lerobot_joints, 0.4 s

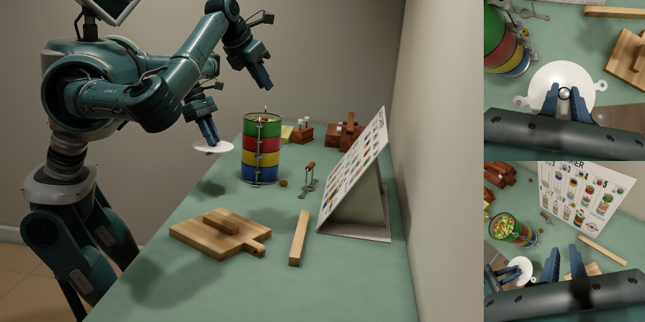R joints 99 54 -61 112 -90 89 30, 476 -184 358, 52 30 -80, 50 -87 -1, 17. L joints 88 28 -86 134 -119 86 77, 358 9 156, 43 -26 -86, -50 -87 1, 20. Torso joints 390. Base. Camera 348 -1437 590, 6 94 -32, 100 -5 4
{"right_j1.pos": 98.6, "right_j2.pos": 53.8, "right_j3.pos": -60.7, "right_j4.pos": 111.6, "right_j5.pos": -89.5, "right_j6.pos": 89.3, "right_j7.pos": 29.6, "right_grip.pos": 15, "left_j1.pos": 87.7, "left_j2.pos": 27.8, "left_j3.pos": -85.7, "left_j4.pos": 134.3, "left_j5.pos": -118.7, "left_j6.pos": 86.0, "left_j7.pos": 76.8, "left_grip.pos": 18, "t1.pos": 390.4, "forward.pos": 0.0, "left.pos": 0.0, "turn_left.pos": 0.0}

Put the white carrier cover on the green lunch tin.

{"right_j1.pos": 99.3, "right_j2.pos": 53.9, "right_j3.pos": -61.4, "right_j4.pos": 111.5, "right_j5.pos": -89.2, "right_j6.pos": 89.0, "right_j7.pos": 29.5, "right_grip.pos": 15, "left_j1.pos": 95.6, "left_j2.pos": 40.1, "left_j3.pos": -75.2, "left_j4.pos": 133.1, "left_j5.pos": -100.8, "left_j6.pos": 85.6, "left_j7.pos": 62.0, "left_grip.pos": 0, "t1.pos": 388.6, "forward.pos": -0.1, "left.pos": 0.1, "turn_left.pos": 0.0}
